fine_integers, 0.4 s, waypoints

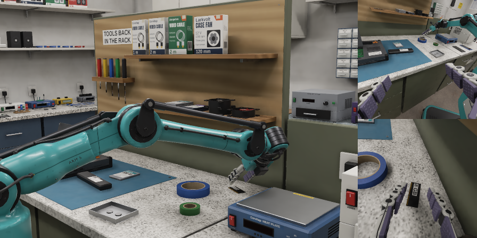R 525 -789 45, 69 30 -66, 39 -92 0, 49. L 442 110 200, 16 -93 -33, -89 -28 36, 116. Camera -830 -598 471, 99 1 -16, 1 -100 -1
52506,-78851,4507,-26655,-5482,-12073,4934,44156,10986,20012,17587,-9773,8917,11600

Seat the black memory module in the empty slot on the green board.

52616,-78809,4093,-26651,-5483,-12070,4384,44167,10993,20004,17582,-9773,8929,11599
